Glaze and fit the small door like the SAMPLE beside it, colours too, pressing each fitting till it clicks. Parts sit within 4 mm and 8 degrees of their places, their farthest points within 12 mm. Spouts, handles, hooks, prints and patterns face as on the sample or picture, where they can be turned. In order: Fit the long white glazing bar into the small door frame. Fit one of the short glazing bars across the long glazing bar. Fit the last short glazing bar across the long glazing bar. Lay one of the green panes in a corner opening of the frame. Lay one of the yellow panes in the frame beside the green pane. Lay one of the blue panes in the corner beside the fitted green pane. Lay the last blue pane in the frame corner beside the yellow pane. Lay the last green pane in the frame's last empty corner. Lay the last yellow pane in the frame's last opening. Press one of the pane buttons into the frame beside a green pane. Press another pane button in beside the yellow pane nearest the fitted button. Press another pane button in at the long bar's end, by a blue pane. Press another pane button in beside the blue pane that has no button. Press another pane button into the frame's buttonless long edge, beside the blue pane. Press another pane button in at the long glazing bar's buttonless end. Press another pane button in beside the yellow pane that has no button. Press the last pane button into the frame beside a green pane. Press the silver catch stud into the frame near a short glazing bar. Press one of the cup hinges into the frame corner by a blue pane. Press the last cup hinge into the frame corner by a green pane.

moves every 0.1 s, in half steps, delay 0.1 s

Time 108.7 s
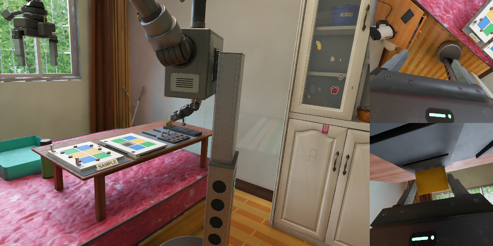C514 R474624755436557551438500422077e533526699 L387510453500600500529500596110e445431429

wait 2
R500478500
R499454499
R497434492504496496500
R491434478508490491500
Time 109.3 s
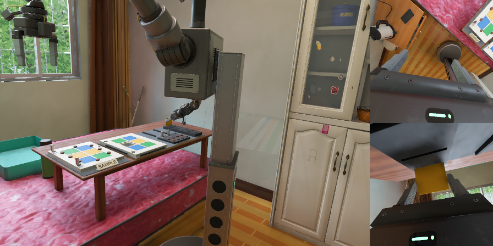C514 R474618755436558551438500422077e536519702 L387510453500600500529500596110e445431429

R479450452519478480500
R466474426529468470500
R456492405535458461500
R453498399539454457500e487488504
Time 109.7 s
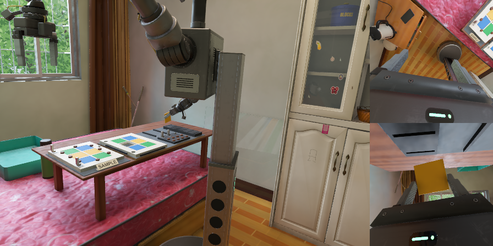C514 R469610744437560549453521414077e540510703 L387510452500600500529500596110e445431429

R452500395540452455500
R452504392542450457500
R454506395539448457500
R453506393537448458500
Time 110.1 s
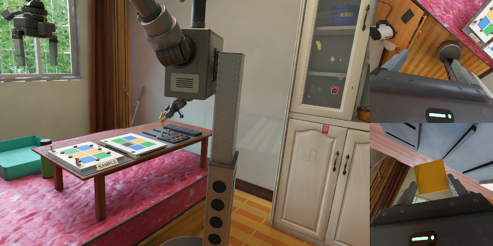C514 R460610723440566546493553416077e535511704 L387510453500600500529500596110e445431429

R452506392537446458500
R452508392537446458500e442522497
R452508392537446458500e432522495
R450508393536446460500e422524491
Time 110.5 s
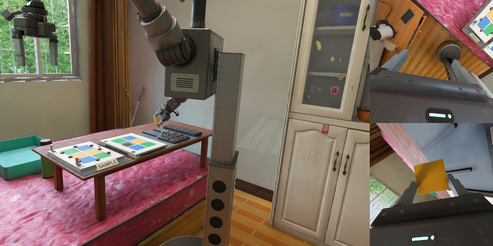C514 R451611702444571542539568438077e524515703 L387510453500600500529500596110e445431429

R453510393535444461500e418524487
R453510393535442461500e409524482
R453510393533442463500e401522476
R452510392533442463500
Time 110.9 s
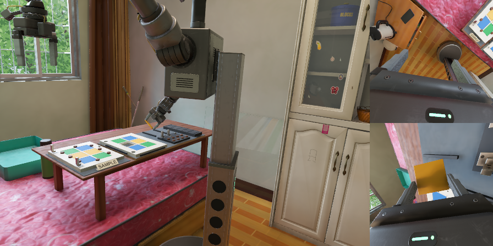C514 R441614681448576539574563477077e507520700 L387510453500600500529500596110e445431429

R452512392533442463500
R453512393533440463500
R454512395530440463500e376542421
R454514395530440463500e374538409
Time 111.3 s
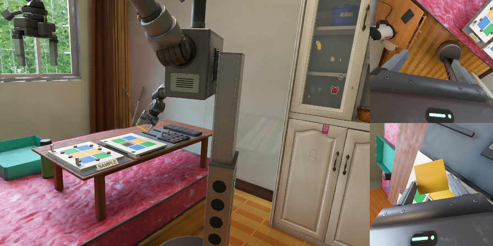C514 R432616660452580536587542524077e484527689 L387510453500600500529500596110e445431429

R454516395529440464500e378530399
R456520396528440466500e392522396
R460522406525446468500
R468526421521454476500
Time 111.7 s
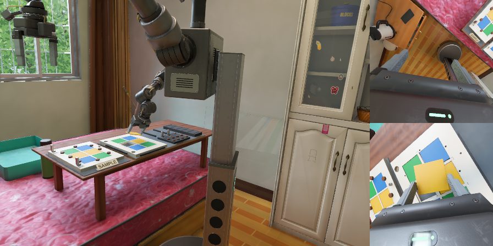C514 R422619639457584533575513565077e462532669 L387510452500600500529500596110e445431429

R481536451512470484500
R491542475506484491500
R498530493
R500512500
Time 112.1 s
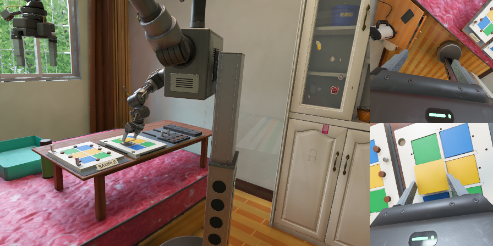C514 R418626630460586532562500578077e458535661 L387510452500600500529500596110e445431429

hold
hold
hold
hold
